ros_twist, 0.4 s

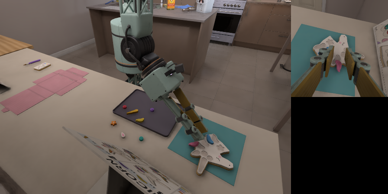R 654 -575 79, 75 -12 -65, -6 -99 12, 30. Camera 677 -951 486, -40 67 -62, 86 51 0

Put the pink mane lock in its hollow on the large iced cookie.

twist: {linear: {x: -0.006, y: -0.006, z: -0.004}, angular: {x: -0.06, y: -0.12, z: 0.72}}
gripper: {position: 0.030}
